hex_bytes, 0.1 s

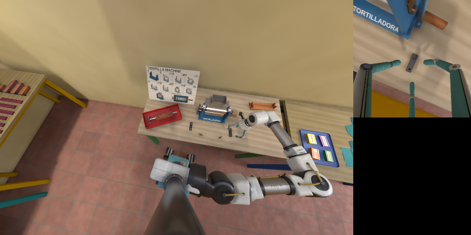R 468 949 253, -3 100 0, 97 3 -25, 78, tips 0 -44 198, 38 22 198, -42 24 200. Base. Camera 1019, -1 93 36, 100 1 0

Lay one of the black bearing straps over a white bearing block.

8028068AA8037FC7A7AC080083975F7DA7E37638277EE780800800800
